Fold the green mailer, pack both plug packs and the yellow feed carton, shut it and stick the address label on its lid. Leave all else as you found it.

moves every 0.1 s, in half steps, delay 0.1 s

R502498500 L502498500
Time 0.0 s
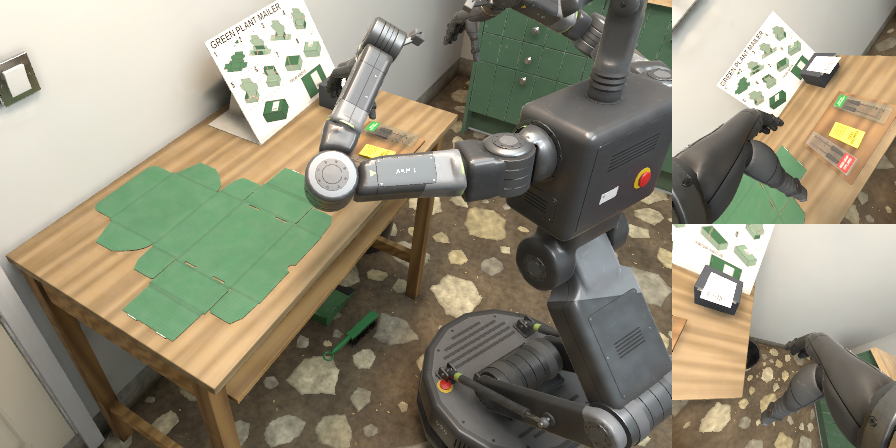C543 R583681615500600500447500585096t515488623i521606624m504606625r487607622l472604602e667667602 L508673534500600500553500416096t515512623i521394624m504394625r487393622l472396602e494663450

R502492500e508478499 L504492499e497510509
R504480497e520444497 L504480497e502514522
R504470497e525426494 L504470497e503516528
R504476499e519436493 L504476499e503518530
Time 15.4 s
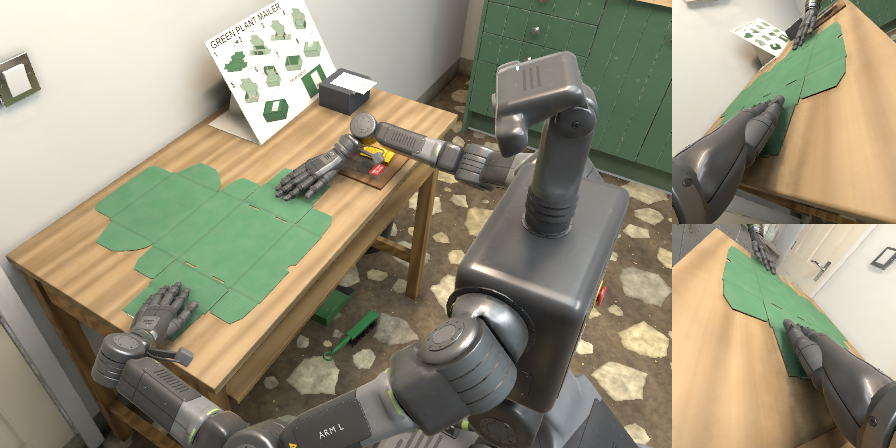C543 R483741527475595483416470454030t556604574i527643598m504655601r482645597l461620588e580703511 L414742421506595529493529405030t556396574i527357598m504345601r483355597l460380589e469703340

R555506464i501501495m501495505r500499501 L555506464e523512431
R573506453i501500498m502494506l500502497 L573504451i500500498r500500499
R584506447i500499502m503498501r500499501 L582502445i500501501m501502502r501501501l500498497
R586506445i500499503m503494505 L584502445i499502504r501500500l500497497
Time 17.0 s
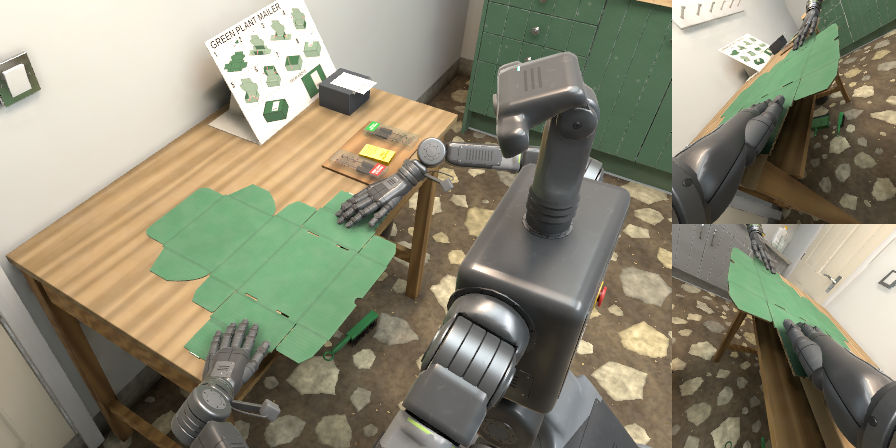C543 R521742503475595483416470455030t556604574i527644596m505654599r482646596l460622587e627699510 L452742397505595530493530405030t556396574i526356597m504346601r482355597l460376584e490699298

R472456476505496493500m500497504 Lm502505506
R442444455507492491500m500497504 Lr501502502
R416452439510490488500i500501499m499499502r499500499l500501498
R400466428510488486500m499501500r499501499
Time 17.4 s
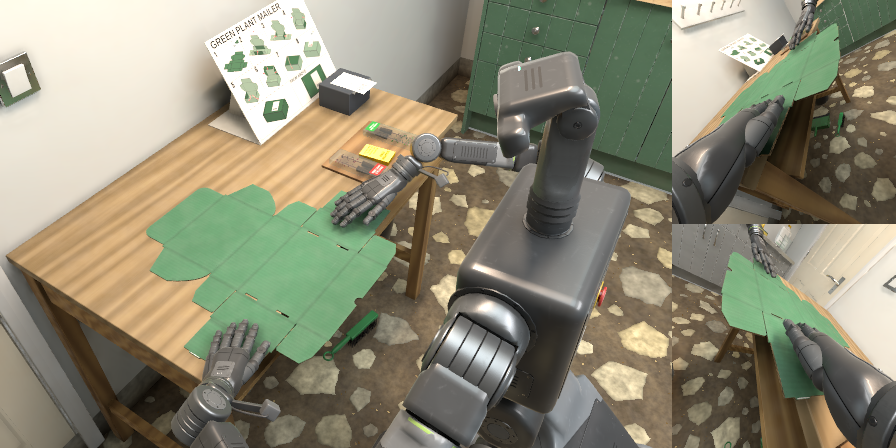C543 R516736499478596485416474452028t556604574i527643598m505651604r483644599l460623585e621699512 L452742397505595530494530405030t556396574i526356597m504346602r482355598l460376584e490699298

R398470426512488486500m499503498
R398472424512488488500m500502498l500501499
R398472424510488488500 Lr501502503
R400472424510488488500
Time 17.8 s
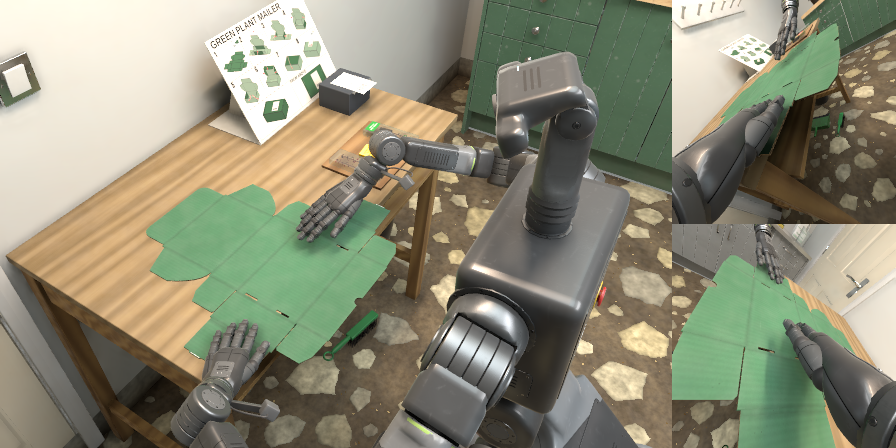C543 R497730484489599491418486444029t556604574i527644597m504653602r482645598l461622586e594705512 L452742397505595530493530405030t556396574i526356597m505346601r483355597l460376584e490699298

R400470424510488490500l499502498 Lr500502502
R400472424512490490500 Lr500502502
R400472424510490490500 Lm501506506
R425478442509492492500
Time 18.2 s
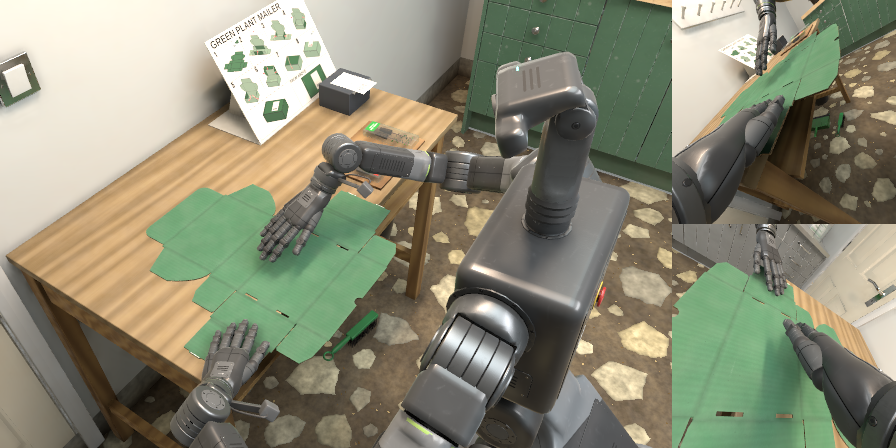C543 R477725469498600498422497437029t556604574i527644597m504653602r482645598l460624585e565703506 L452742397505595530493531405030t556396574i526356597m505346601r483355597l460376584e490699298

R465488472
R493496495502498500500
Lm500506507
Lr499502502
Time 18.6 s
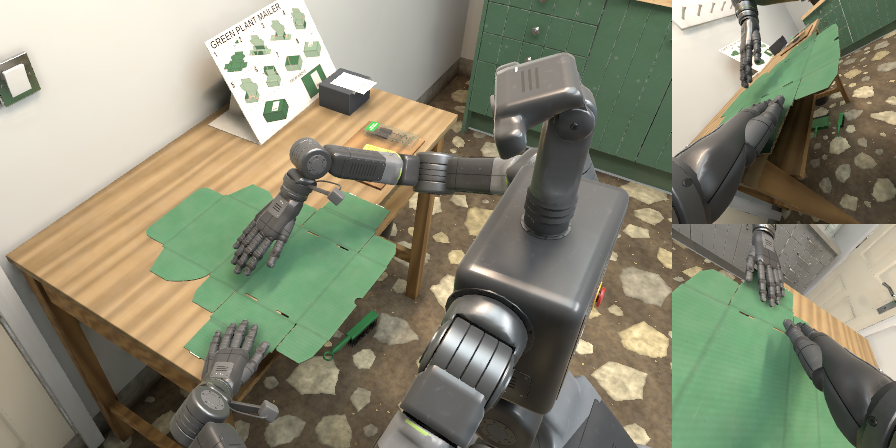C543 R467722462502600502425503434029t556604574i527644597m504653602r482645598l460623585e552699500 L451742397506595530493531405030t556396574i526356597m505346601r483355597l460376584e490699298

Ri500499501l500502498
Rt512490506i499494507m500497503r500499500
Rt523464522i497484516m500486512r501494506l501499501
Rt511435539i496475520m500475517r503485514l504495507
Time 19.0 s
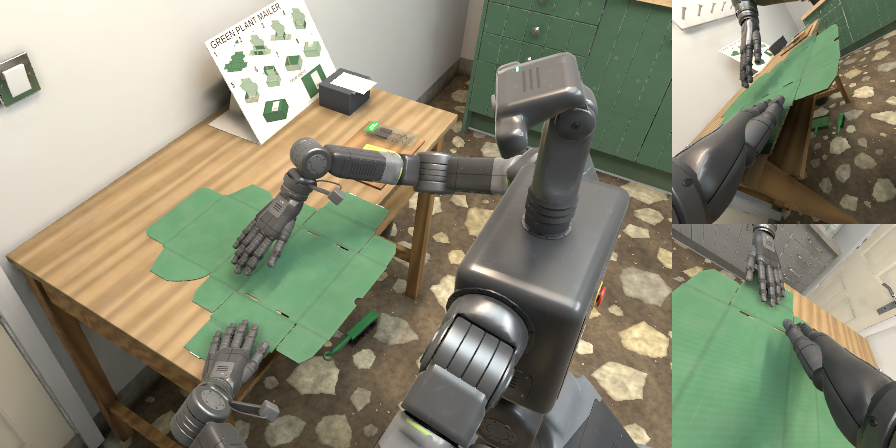C543 R467722462502600502425503434030t559602576i526642599m504652603r483644598l460625583e552699500 L452742396506595530493531405030t556396574i526356597m504346602r482355597l460376584e490699298

Rt474415543i496469519m500464517r504472519l507488513
Rt445420528m500469511r503478514l509487513
Rt452453511i499489506m500480505r502481509l508486511
Rt473474498r501488504 Lm501507507
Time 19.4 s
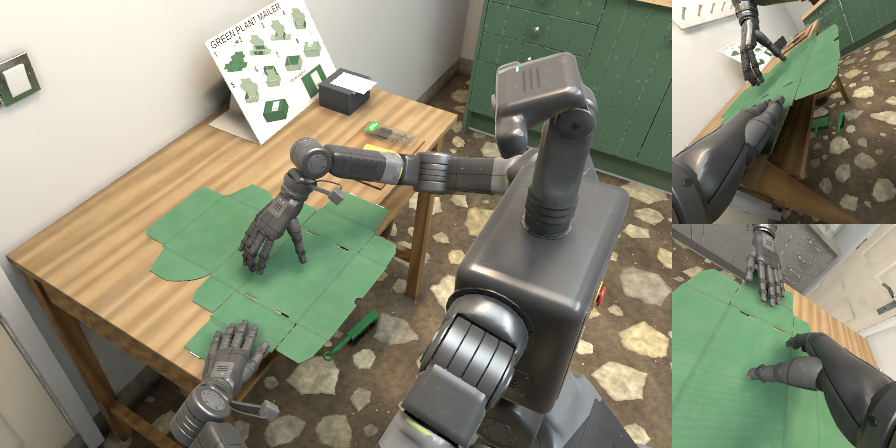C543 R467722462502600502425503434083t547514625i522609622m504614624r486619617l467614595e552699500 L452742396506595530493531405030t556396574i526356597m504346602r482355597l460376584e490699298

Rt489489497
Rt493494498l501498502
Rl501500501
Lr500501502
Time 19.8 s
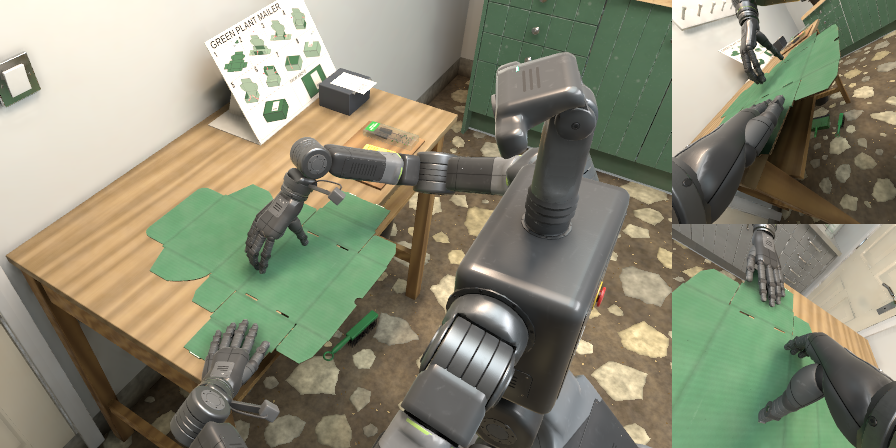C543 R467722462502600502425503434096t518488623i521606624m505606625r487607621l472605602e552699500 L452742397506595530493531405030t556396574i526356597m504347602r482355598l460376584e490699298

Rt499500500
Rt499503501i500492501m499497500r500496500l500498501 L506496497
Rt499509501i500486501m499491500r500490500l500495503 L513464492496504501500r500500501
Rt500512501i500485501m500488500r500487500l500491504 L525436481496508501500r500501501
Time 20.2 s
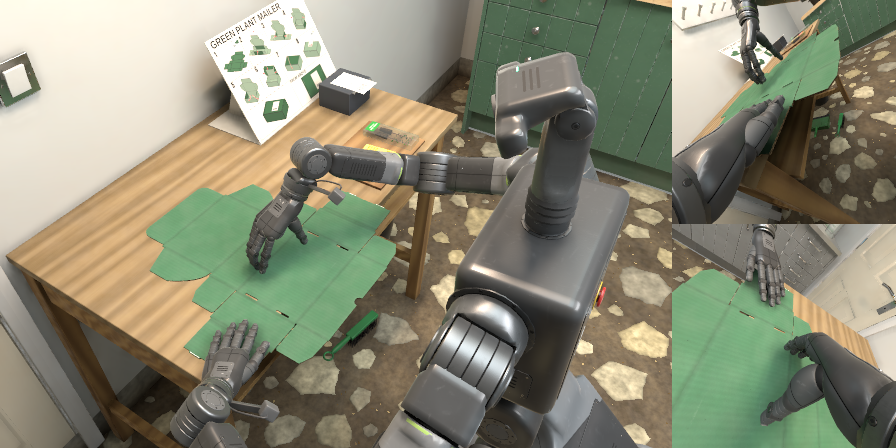C543 R467722462502600502425503434096t515488623i521603625m504605625r487605621l473602604e552699500 L452742396506595530493531405030t556396574i526356597m504347602r482355598l460376584e490699297

Rt500512500i500487500m500488500r500487500l500490504 L550438459500518502500m500501501r500500499
Rt500512500i500487500m500488500r500487500l500492503 L573462441501524504500m499495495r500501500e524420439
Rt500513500i500488500m500488500r500487500l500492502 L571482441501524504500m499494494r500501500e523418445
Rt500513500i500489500m500488500r500488500l500489501 L557488454500520502500r500496495e512418461
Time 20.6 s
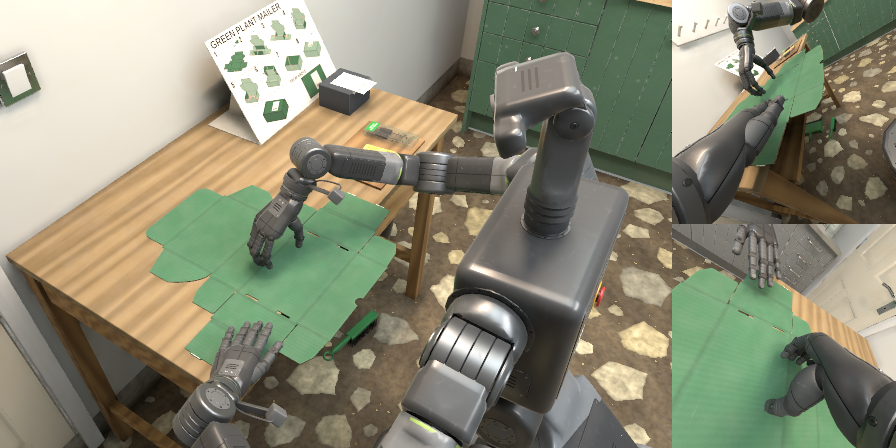C543 R467722462502600502425503434068t515504624i521584625m504590625r487588621l472591608e552699500 L460732389507595529483530406028t556396574i526356597m505351606r483359602l460376584e492687289

Rt500511500i500495500m500488500r500490500l500488500 L548490463502518500500e509430472
Rt500503500m500499500 L549494469502516500500e518458477
Rt501514498i499491499m500497499 L572508480502516500500e531496480
Rt500502500i500499500m500497500l500499500 L592522494502516500500e536518484
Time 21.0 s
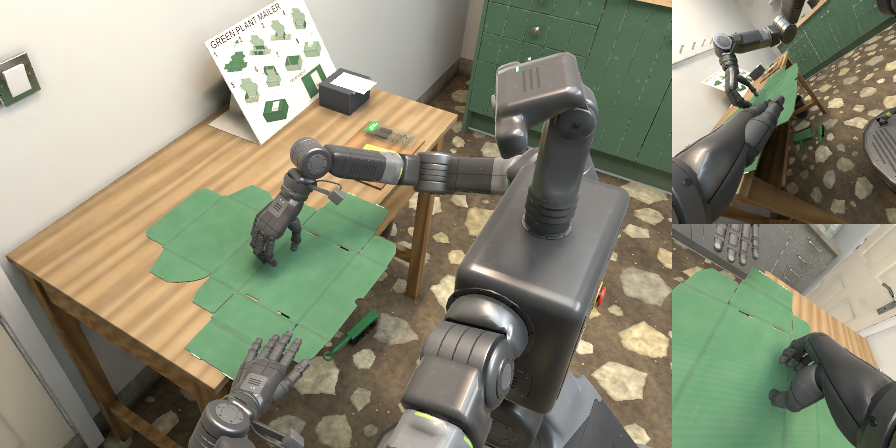C543 R467723462502600502425502434044t515517624i521575625m504577625r487575621l472577609e552699500 L471730381510595529471531409030t556396574i526356597m504347602r483358601l460376584e495674282

Rt500503500i500498500m500498500 L607534506504516499500r500501500e531522489
Rt501513497i500495499m500494499 L605542518504514497500r500498497e516524497
Rt500499500i500502500m500498500 L591552531504508497500
L575558546504504497500r499495494
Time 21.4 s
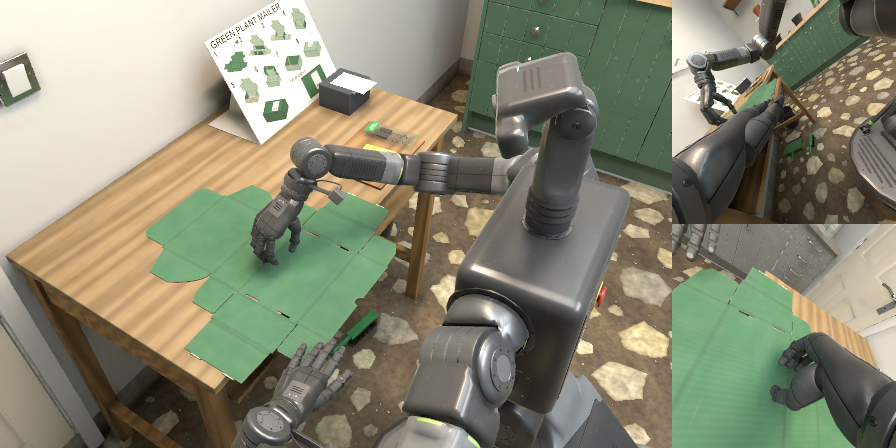C543 R467722462502600502425502434032t516525624i521569625m504574625r487574621l472576609e552699500 L490737382513594530462533414030t556396574i526356597m504347602r483360603l460376584e501677280

L565566558506500497500
L556568567506496497500
L546558575504492499500
L532540580502488500500r500501500
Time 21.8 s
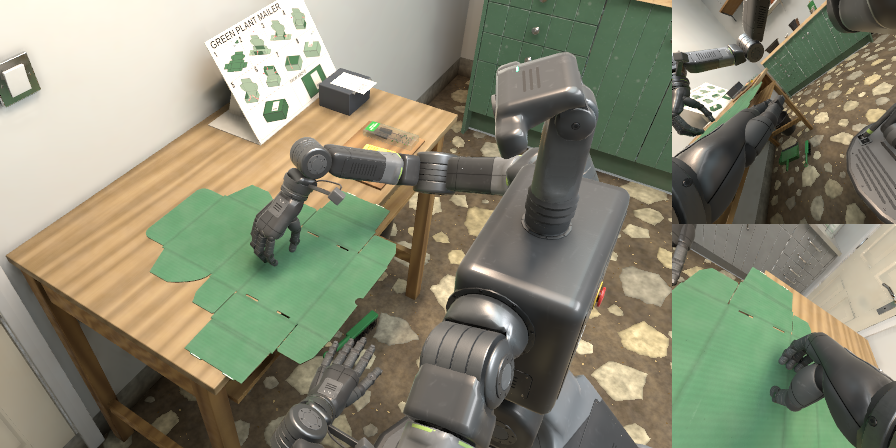C543 R467722462502600502425503434037t515521624i521573625m504573625r487574621l472576609e552699500 L503749392515593533462536415030t556396574i526356597m504347602r482357601l460376584e503694285

L517524584502482500500
R502502502 L507512586502480500500r500497496
R502518502 L498500582500480500500
R502536502 L492492568500484502500
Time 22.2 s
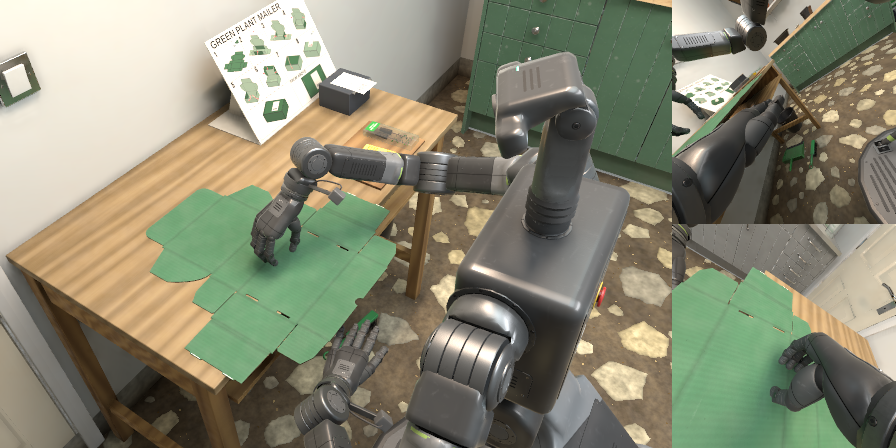C543 R467722462502600502425503434037t515521624i521573625m504573625r487574621l472576609e552699500 L507756409512593536471538412030t556396574i526356597m504347602r483360604l460376584e507711296

R502540502 L493492542500490502500
R500530502
R502522502 L500498502500498500500
Ri500502501m500502501
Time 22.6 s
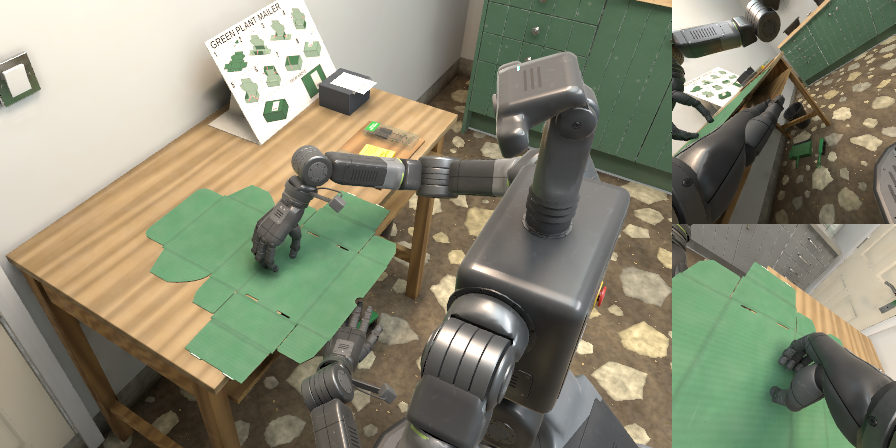C543 R467727462500600501425501434036t515521624i521572624m504572625r487574621l472576609e554701499 L506755418509593536478537410030t556396574i526356597m504347602r483358602l460376584e509719304

hold
Ri500503502m500503501
Rt500500501
Ri500504502
Ri500505501m500503501 L498500502
Ri500506501 L496502503
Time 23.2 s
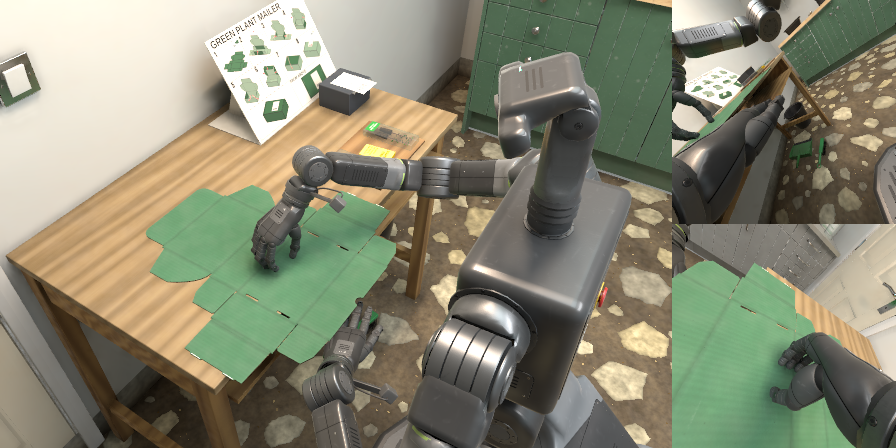C543 R467727461500600501425500434037t515521625i521571625m504574625r487574621l472576609e554701499 L506755418509593536478537410030t556396574i526356597m504347602r483358602l460376584e509719304

hold
Rt500499500i500506501m500501501
Ri500507501
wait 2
Ri500508501 L500470500496500501500
L500440498492500501500e491500506
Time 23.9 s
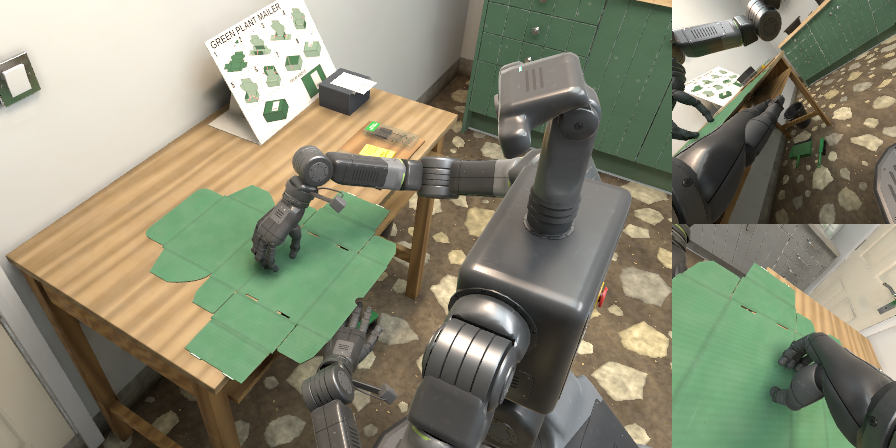C543 R467727462500600501425500434037t515521625i521571625m504574625r487574621l472576609e554701499 L506755418509593536478537410030t556396574i526356597m504347602r483358602l460376584e509719304

Ri500509501 L500420498489500504500
R503524504m500501500 L498420498487498504500
Rt500498500i500509501m500500499 L490420504487500504500
Ri500509501 L480422512489500504500
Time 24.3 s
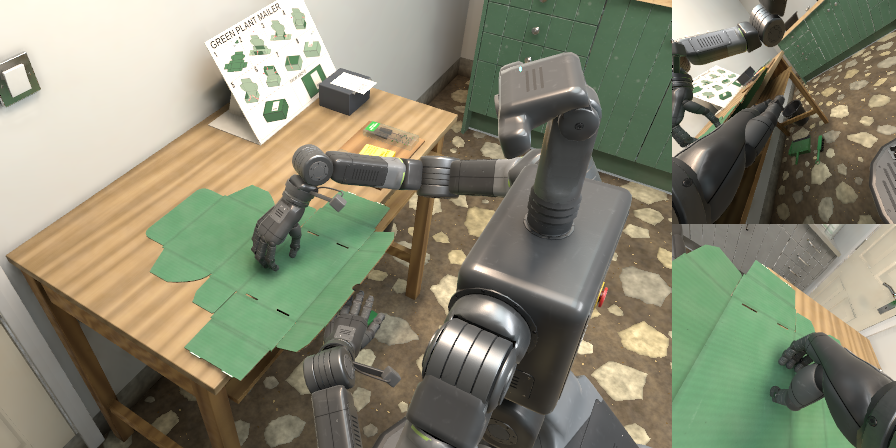C543 R467727462500600501425501434037t515521624i521572625m504575626r487574621l472576609e553701500 L506743417507595530478531407030t556396574i526356597m504347602r483358602l460376584e505719306

Ri500510501m500499500 L467430520490500504500
L456436530494500501500l499499499
Rt501497501 L445446536494500501500l497498497
L436456541490500504500
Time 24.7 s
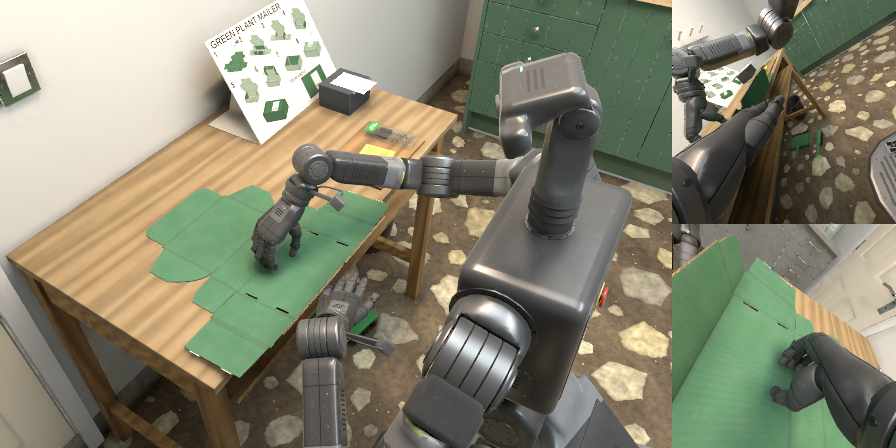C543 R467726462500600501425501434037t515521624i521572625m504574625r487574621l472576609e553701500 L501730419506597523477524405030t556396574i526356597m504347602r483358602l464380590e495718315

Ri501510501 L431474544490498504500l495497495
Rt500499500i501511501 L432496542490498502500l495498497
L440522539492498501500l494497495
L449542533492498501500r497497496l497498498
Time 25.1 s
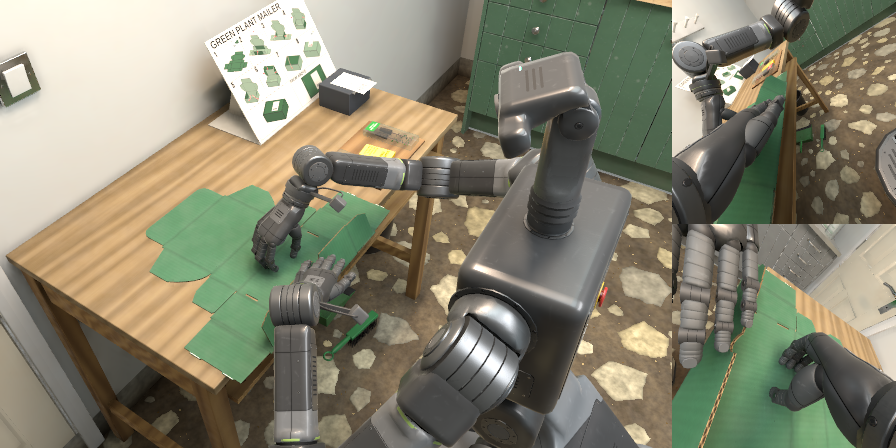C543 R467727462500600501425501434038t515520624i521573625m504574625r487574621l472576609e554701499 L489724426504598517477517404030t556396574i526356597m504347602r485358601l461378586e484716328

Rt499500500 L463554523492498501500r496497495l501500500
L476554514r495497496
Ri501511502 L485544509492498499500r489500499
Lr486504504
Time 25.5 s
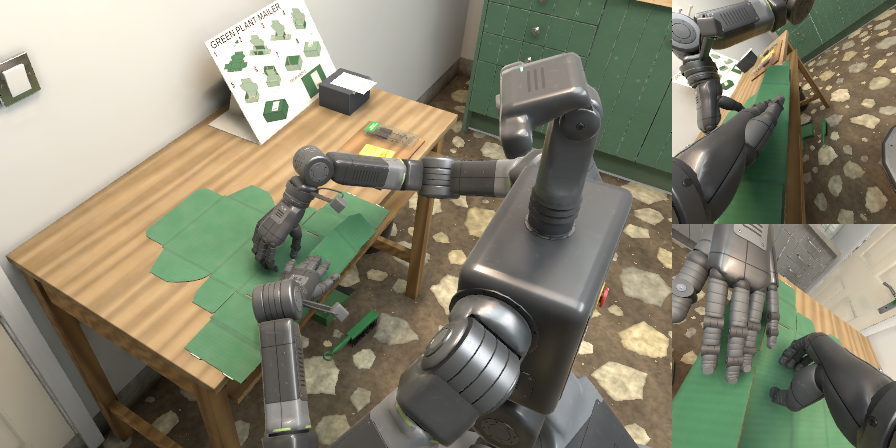C543 R467727462500600501425501434038t515520624i521573625m504574625r487574621l472576609e554701499 L482730431502599517476517404031t556396574i526356597m506345600r493352593l460377585e484717331

Lr485505505
L493524505m497504505r484506505
Lm497505506r483506506
Ri501512501m500499500 Lr483508507
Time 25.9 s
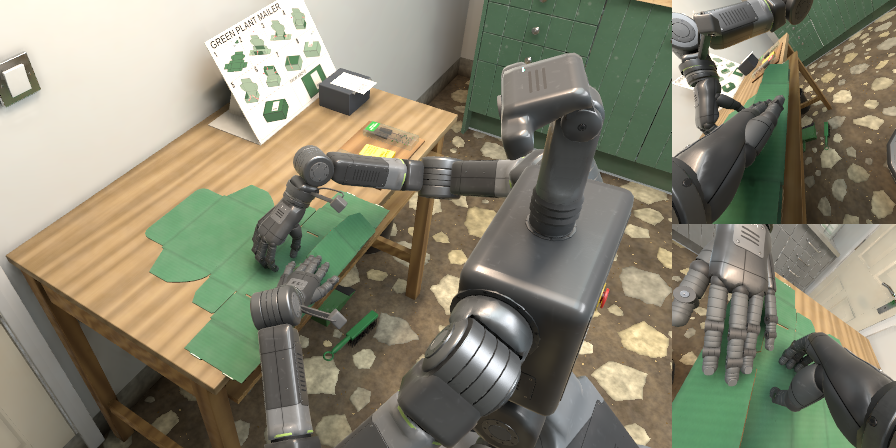C543 R467727462499600501425500434038t515520624i521573625m504574625r487574621l472576609e554701499 L482732431502598519474519405031t556396574i526356597m506343598r491349590l460377585e485718330

Lm497506507r484506504
Rt500498500i502514501m500501500r500501500l500502500 L491502497485494496500m498507508r484507506e493500515
Rm500502500 L488476488489496496500r484508508
Ri502514501 L481452471493500495500m499508509r485509510
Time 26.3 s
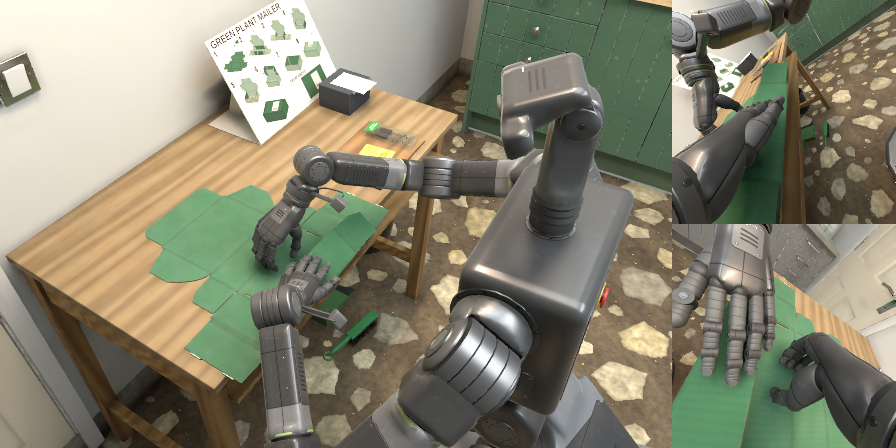C543 R467727462499600501425500434038t515520624i521573625m504574625r487574621l472576609e554701499 L482732431502598518474518405031t556396574i526356597m504344598r486350588l460377585e485718330

Rt500497501i501514501r500501500 L473438452499502496500m499506506r487509509
R502522498503500495500m500501501 L472436430503504495500m497504504r504499502
L467442414505504495500r510497501
L461458401505504495500m497500500r508497500
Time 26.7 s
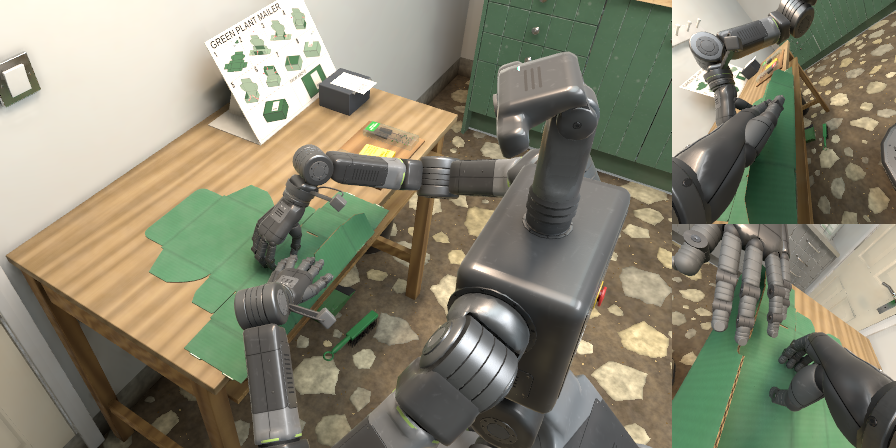C543 R467727462500600500425500434040t515520625i522574625m504575625r487576621l472578609e554701500 L478721423504598520472520406028t556396574i526356597m505351606r472358598l460377585e482713324

Rt500497500i500514500m500502500 L457478394504506497500m500497497r505499500
R509508505t500497500 L454496388502506498500m502496496r503500500e537460408
R518478513504498499500 L454502386502506498500m502496496
R536462530507494503500i500510501 L454504386502506498500
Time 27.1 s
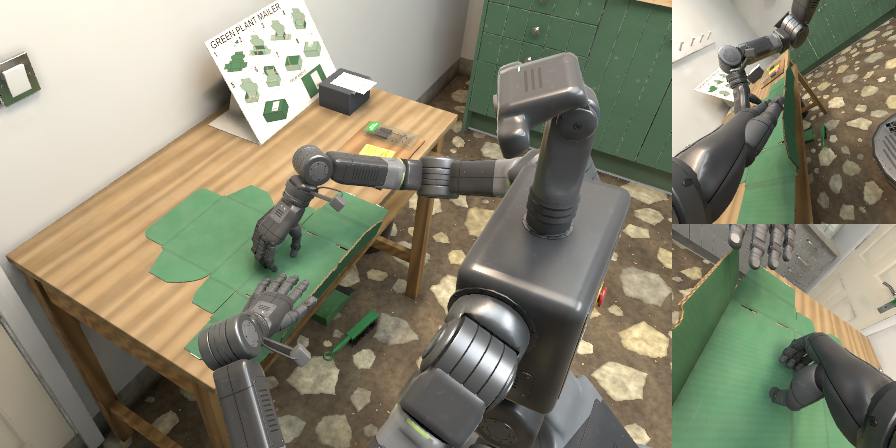C543 R467727462500600501425501434043t515518625i521578625m504576625r487576621l472578609e554701500 L470716402507597523469524408029t556396574i526356597m503349604r482355598l460377585e486704306

R558460551508490509500t500501500i499496500m500499500 L458502387502508500500
R579476570510488510500i499489500 L452514423502506500500
R588486576510488510500i500489500 L434534483504502497500
R586488576510486510500i500493500 L416552533506498497500
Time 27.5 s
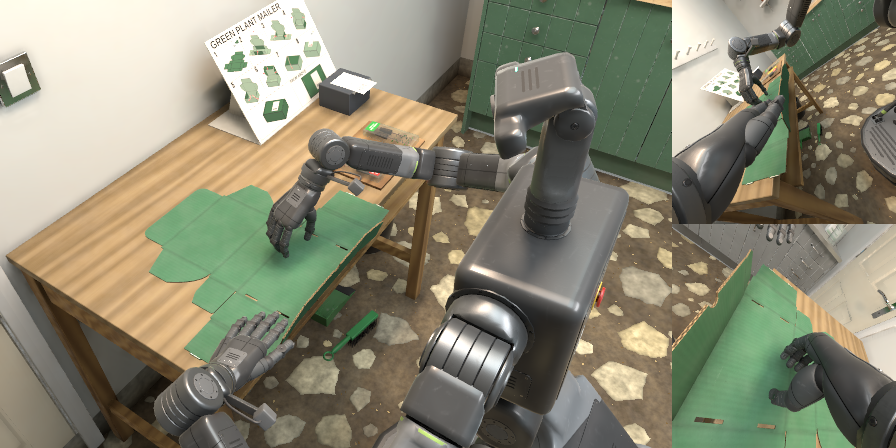C543 R477721471496600506429501430046t515518625i521582626m504576625r487576621l472578609e564700507 L461717382509596525465527410030t556396574i526356597m504347602r482355598l460377585e494698294

R582490577508486511500 L408558553506496497500
R584492573510486510500 L408554554508494497500
R589496566510488512500 L406544557508494499500
R594504553513488516500 L404534557508492499500
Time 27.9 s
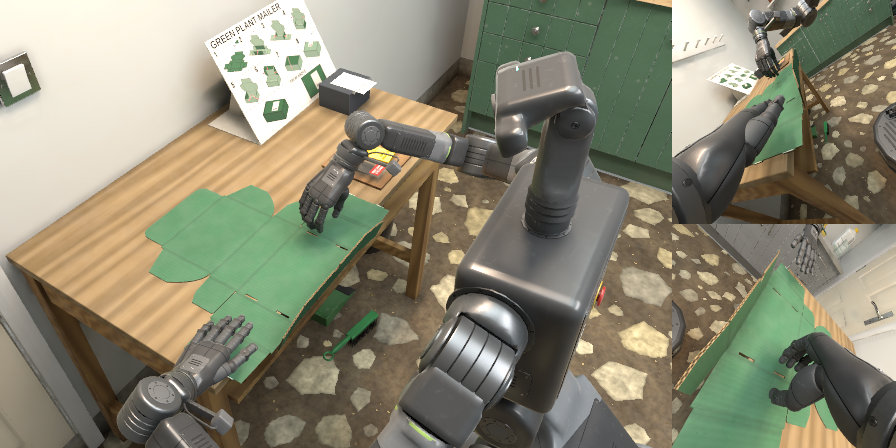C543 R493719486487598511435500424042t515518625i521575626m504575625r487576621l472578609e583698515 L443728389511595530468532411030t556396574i526356597m504347602r482355598l460377585e486705308

R603514541514488520500 L403526559508492499500
R609522532516488522500 L403524559510492498500
R611524530516490522500 L408524556510492498500
R587518522513492516500 L422532554508492501500
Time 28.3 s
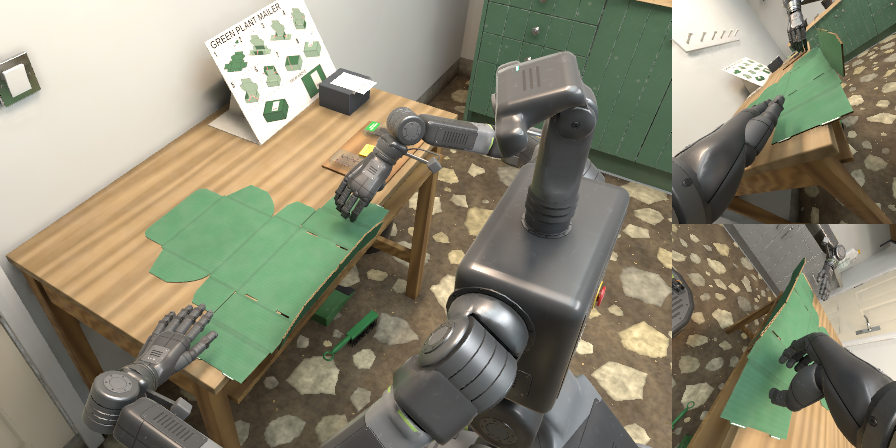C543 R512721496473594519442500419042t515518625i521575626m504575625r487576621l472578609e610693518 L424734401512593536473538411030t556396574i526356597m504347602r482355598l460377585e475706328

R546508510508494509500 L443546548506496501500
L466544536
R500500500 L485526517
L494506503
